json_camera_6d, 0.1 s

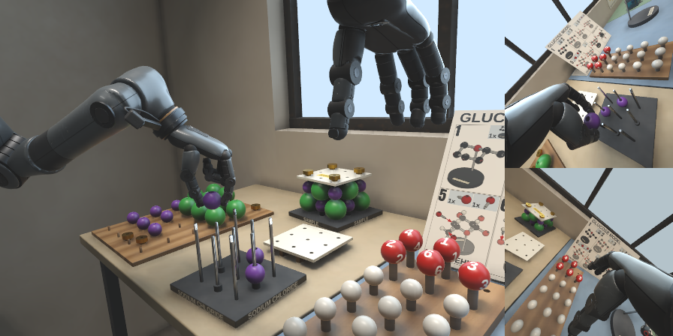R 129 -50 377, 8 98 20, 80 -18 57, 96, tips 17 -13 122, 29 106 123, 6 107 125, -18 107 121. L -71 53 641, 7 98 20, -99 9 -8, 14, tips 17 -25 123, 25 -66 125, 6 -45 64, -14 -42 57. Base. Camera 329, -8 -98 -20
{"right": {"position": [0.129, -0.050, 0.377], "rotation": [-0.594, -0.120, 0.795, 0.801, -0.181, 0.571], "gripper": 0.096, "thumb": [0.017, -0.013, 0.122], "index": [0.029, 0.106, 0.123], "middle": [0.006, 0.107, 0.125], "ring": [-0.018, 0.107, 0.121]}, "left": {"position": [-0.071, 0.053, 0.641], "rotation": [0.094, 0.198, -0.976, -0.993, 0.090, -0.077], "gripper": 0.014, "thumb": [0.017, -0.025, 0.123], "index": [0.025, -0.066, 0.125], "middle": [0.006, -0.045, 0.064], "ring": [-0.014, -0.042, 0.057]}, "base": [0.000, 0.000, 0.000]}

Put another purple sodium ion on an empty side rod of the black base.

{"right": {"position": [0.129, -0.051, 0.377], "rotation": [-0.594, -0.120, 0.795, 0.801, -0.181, 0.571], "gripper": 0.096, "thumb": [0.017, -0.013, 0.122], "index": [0.029, 0.106, 0.124], "middle": [0.006, 0.107, 0.125], "ring": [-0.018, 0.107, 0.121]}, "left": {"position": [-0.068, 0.060, 0.636], "rotation": [0.093, 0.195, -0.976, -0.993, 0.091, -0.076], "gripper": 0.000, "thumb": [0.020, -0.041, 0.119], "index": [0.024, -0.051, 0.120], "middle": [0.006, -0.045, 0.063], "ring": [-0.013, -0.042, 0.058]}, "base": [0.000, 0.000, 0.001]}
